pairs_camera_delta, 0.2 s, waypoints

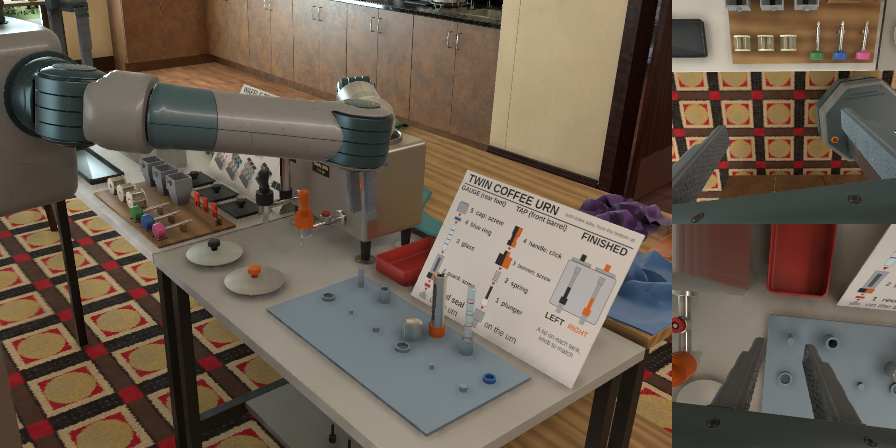R 59 -29 1558, 7 88 46, 56 35 -75, 44. L -652 -412 1798, -1 91 40, 71 29 -64, 128. Base. Camera 790, 1 -91 -41

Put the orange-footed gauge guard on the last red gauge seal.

R: position x=+40 y=+25 z=-54 rotation rx=-1.2 ry=+0.9 rz=+1.6 | L: position x=+0 y=+0 z=+0 rotation rx=+0.0 ry=+0.0 rz=+0.1 | base forward=+0 left=+0 turn_left=+0.0
